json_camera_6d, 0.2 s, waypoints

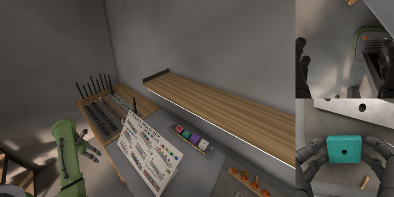R 710 583 421, 0 80 59, -86 -30 41, 66, tips 18 -41 146, 18 41 146, -18 41 146, -18 -41 146. L -353 330 588, 0 81 59, 100 4 -6, 126, tips 18 74 147, 18 -74 147, -18 -74 147, -18 74 147. Base. Camera 751, 0 -81 -59
{"right": {"position": [0.710, 0.583, 0.421], "rotation": [-0.513, 0.511, -0.690, -0.858, -0.304, 0.413], "gripper": 0.066, "thumb": [0.018, -0.041, 0.146], "index": [0.018, 0.041, 0.146], "middle": [-0.018, 0.041, 0.146], "ring": [-0.018, -0.041, 0.146]}, "left": {"position": [-0.353, 0.330, 0.588], "rotation": [0.074, -0.591, 0.803, 0.997, 0.044, -0.060], "gripper": 0.126, "thumb": [0.018, 0.074, 0.147], "index": [0.018, -0.074, 0.147], "middle": [-0.018, -0.074, 0.147], "ring": [-0.018, 0.074, 0.147]}, "base": [0.000, 0.000, 0.000]}

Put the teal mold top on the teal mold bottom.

{"right": {"position": [0.710, 0.583, 0.421], "rotation": [-0.520, 0.508, -0.687, -0.854, -0.310, 0.417], "gripper": 0.053, "thumb": [0.018, -0.035, 0.146], "index": [0.018, 0.036, 0.146], "middle": [-0.018, 0.035, 0.146], "ring": [-0.018, -0.035, 0.146]}, "left": {"position": [-0.354, 0.330, 0.588], "rotation": [0.074, -0.592, 0.803, 0.997, 0.043, -0.061], "gripper": 0.126, "thumb": [0.018, 0.074, 0.147], "index": [0.018, -0.074, 0.147], "middle": [-0.018, -0.074, 0.147], "ring": [-0.018, 0.074, 0.147]}, "base": [0.001, 0.000, 0.000]}
